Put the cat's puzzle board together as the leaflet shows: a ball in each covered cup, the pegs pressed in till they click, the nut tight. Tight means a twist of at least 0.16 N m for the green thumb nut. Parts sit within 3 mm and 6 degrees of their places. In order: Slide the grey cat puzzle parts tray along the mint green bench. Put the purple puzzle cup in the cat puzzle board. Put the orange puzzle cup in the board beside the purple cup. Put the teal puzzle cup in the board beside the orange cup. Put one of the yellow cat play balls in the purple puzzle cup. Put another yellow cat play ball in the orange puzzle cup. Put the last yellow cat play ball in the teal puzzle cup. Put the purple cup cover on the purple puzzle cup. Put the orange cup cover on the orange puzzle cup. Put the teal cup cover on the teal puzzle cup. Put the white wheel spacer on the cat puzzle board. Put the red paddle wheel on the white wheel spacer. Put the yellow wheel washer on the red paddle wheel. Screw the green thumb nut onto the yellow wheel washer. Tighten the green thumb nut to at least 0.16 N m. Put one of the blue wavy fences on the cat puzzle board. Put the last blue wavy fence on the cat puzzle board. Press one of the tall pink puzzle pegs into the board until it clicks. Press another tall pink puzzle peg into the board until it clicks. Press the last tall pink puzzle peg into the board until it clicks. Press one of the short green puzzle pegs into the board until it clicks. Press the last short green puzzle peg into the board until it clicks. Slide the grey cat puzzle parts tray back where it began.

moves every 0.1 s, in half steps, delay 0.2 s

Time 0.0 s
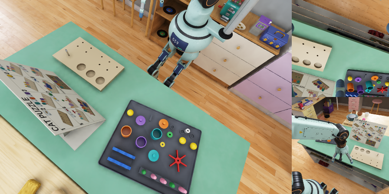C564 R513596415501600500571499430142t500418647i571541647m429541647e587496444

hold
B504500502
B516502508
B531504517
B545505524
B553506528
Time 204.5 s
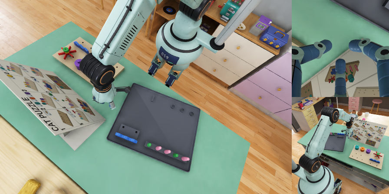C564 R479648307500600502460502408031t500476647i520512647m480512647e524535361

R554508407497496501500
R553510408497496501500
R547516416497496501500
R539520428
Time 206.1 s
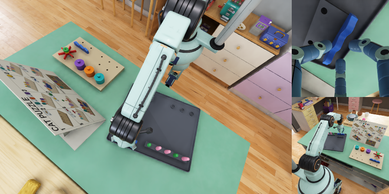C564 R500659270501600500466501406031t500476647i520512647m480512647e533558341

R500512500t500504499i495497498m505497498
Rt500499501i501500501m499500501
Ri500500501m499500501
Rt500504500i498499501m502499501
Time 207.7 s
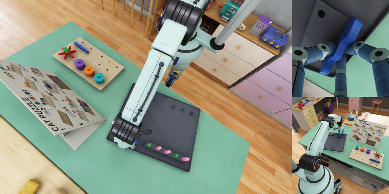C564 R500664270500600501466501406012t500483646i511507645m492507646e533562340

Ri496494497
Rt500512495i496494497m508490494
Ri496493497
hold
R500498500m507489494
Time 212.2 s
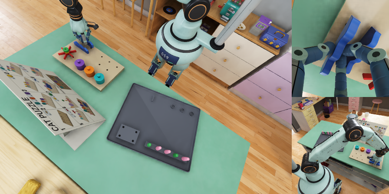C564 R429659411500600501443501418008t500482646i509505644m494505645e495538409

R495508497503506483500
R494510499
R498512499
R500510500
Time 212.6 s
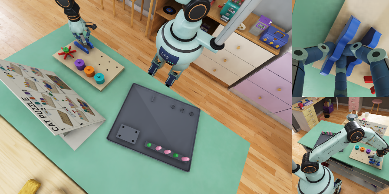C564 R429660410507600502441506420008t500482646i509505644m494505645e493541409

R500510500i500492498m503489496
R500508500
R500508500
R500510500
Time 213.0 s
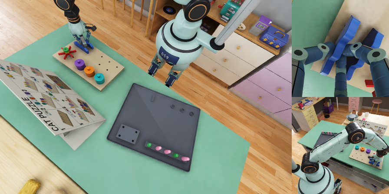C564 R429662410507600502441506420008t500482646i509505644m494505645e491544409

R500510500
hold
hold
R500500500
hold
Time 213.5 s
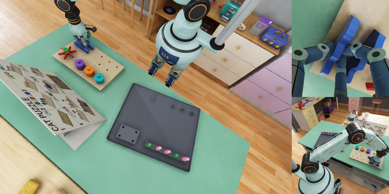C564 R429664410507600502441506420008t500482646i509505644m494505645e491545409

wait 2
Rt500509496i500496499m503495498
Rt500502500i500499500m500499500
Rt500498500i502501500m498501500
Rt500496500i504502500m496501500
Rt500492499i509504500m489505500
Rt500489500i513507502m482508501
Rt500494500m486507501
Rt500499500m492504501
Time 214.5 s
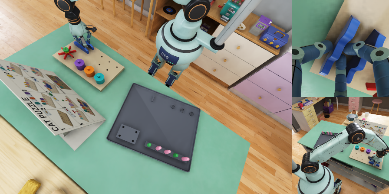C564 R429664410507600502441506420021t500476646i514508644m488508645e491545409

Ri503502501
Rt500502500
Ri501501501
hold
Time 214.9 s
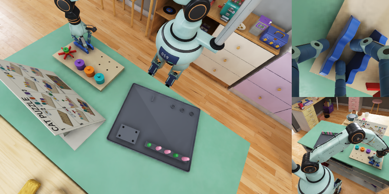C564 R429664410507600502441506420037t500472646i523512646m477513646e491545409

hold
R500490500
R500478500
R502462497
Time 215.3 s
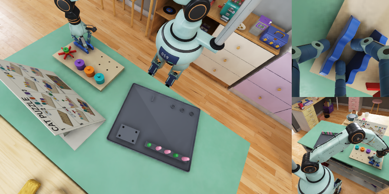C564 R429664410507600502441506420038t500473647i523513647m477513646e491545409

R509452489501498498500t500505500i495498500m503498501
R524456468500494500500
R541470445498490499500t500505500i495497500m504498500
R552478426498486499500t500501499i498499499m502499499
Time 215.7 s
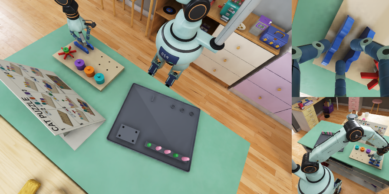C564 R430655408507600503442506419034t500475647i522513647m478513647e494540408

R557484418498484499500t500504498i494496497m506496497
R562486414498482499500t500502500i499499500m502499500
R563488412498480499500t500503499i495497498m504497498
R563490412497478501500t500506498i492495497m508495497
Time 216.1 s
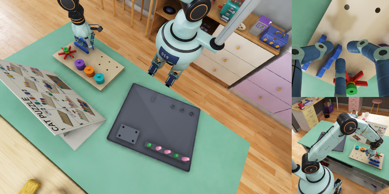C564 R442651392507600502451505413024t500480645i516510645m483510645e502531401

R562492414497476501500t500498501i501501501m499501501
R562492414497476501500t500501500i498499500m502499500
R563492412498474499500t500497502i506503503m495503503
R561494411498474499500
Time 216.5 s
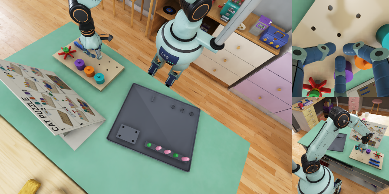C564 R456649373506600502466504406016t500482645i513507645m486508645e511525392

R563496412496474500500
R563496412496472500500
R563496412497472501500
R562496414497472501500
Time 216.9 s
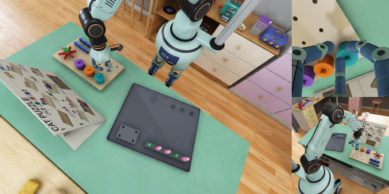C564 R470647354505600502486502401023t500480646i517509647m483510647e519521384

R562496414498470499500
R563496412498470499500
R561498411497472501500
R562498414497472501500
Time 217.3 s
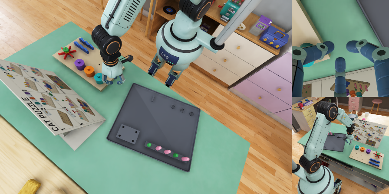C564 R484646335504600502508502400024t500480646i517510647m483510647e526521376

R562498414497472501500
R563498412497472501500
R562500414498474499500
R562500414498474499500
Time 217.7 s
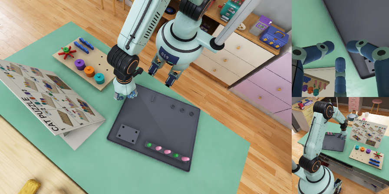C564 R498646316502600501529501404024t500480646i517510647m483510647e533522368

R563500412497474501500
R563500412497476501500
R562500414497476501500
R560500413497478501500
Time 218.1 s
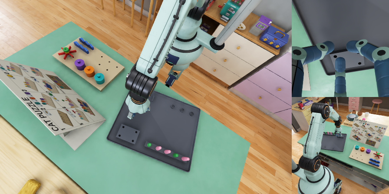C564 R510646299502600501546500411024t500480646i517510647m483510647e539527359

R562502414497480501500
R563502412498480499500
R562504414500482500500
R556506419499484502500
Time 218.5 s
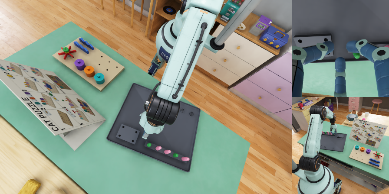C564 R526646278501600501562500421024t500480646i517510647m483510647e545534349

R550506430497488501500
R535510451498492499500
R518512474498496499500
R506508490
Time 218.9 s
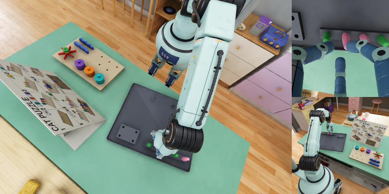C564 R538647262501600501570500428024t500480646i517510647m483510647e552546340

hold
R500500500
hold
R500502500
R500510500
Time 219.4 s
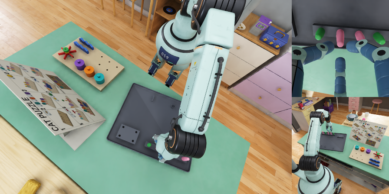C564 R539649260501600500570499429024t500480646i517510647m483510647e553549338

R500522500
R500536500502500501500
R501542498i499500500m501499500
R501536498t500505498i493496497m507496497
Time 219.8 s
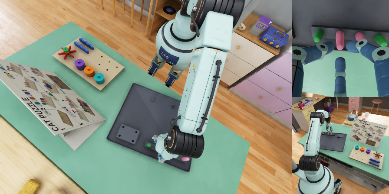C564 R539652260501600500570500429024t500480646i517510647m483510647e553550337

R500524500t500501500i499500500m501499500
R500514500t500506498i491495496m508495496
Rt500498501i501501501m499501501
Rt500504498i494497497m506497497
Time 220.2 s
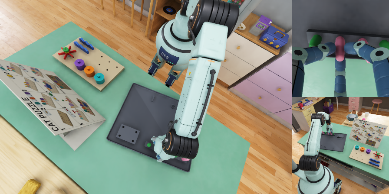C564 R539659260501600501571500429017t500483646i514508646m486508646e553555335

Rt500501500i499500500m501500500
Rt500509496i489494494m511494494
Rt500516492i481489487m519489487
Rt500518490i478487484m522487484
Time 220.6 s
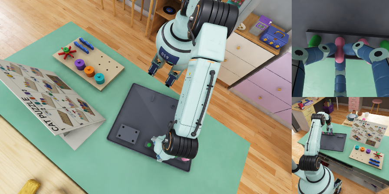C564 R539659259501600501570500429013t500484645i512507645m488507645e553555335

Ri479488485m521488485
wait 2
R500490500m520488486
R500478500
R500466500
